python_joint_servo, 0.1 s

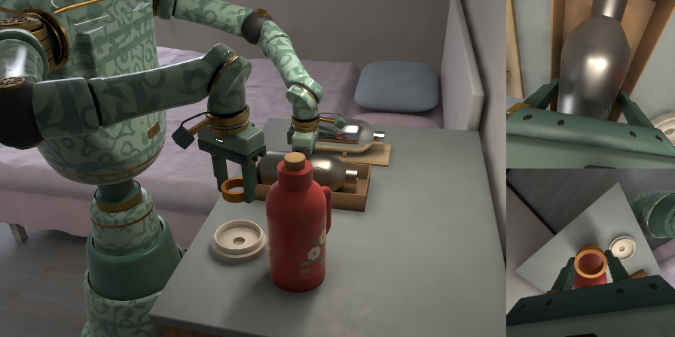R joints 92 57 -89 102 123 -108 12, 470 -303 266, 1 1 -100, -92 40 -1, 52. L joints 74 21 -98 73 -128 83 32, 504 120 62, 0 0 -100, 0 -100 0, 106. Torso joints 402. Base. Camera 736 -975 729, -28 81 -51, 95 29 -7
right.servo_j([1.613, 0.992, -1.553, 1.772, 2.151, -1.878, 0.218])
right.gripper.move(0.052)
left.servo_j([1.298, 0.362, -1.718, 1.271, -2.239, 1.453, 0.560])
left.gripper.move(0.106)
torso.move(0.402)
base.move(0.000, 0.000, 0.000)

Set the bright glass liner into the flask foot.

right.gripper.move(0.050)
left.servo_j([1.373, 0.396, -1.715, 1.355, -2.220, 1.524, 0.564])
left.gripper.move(0.108)
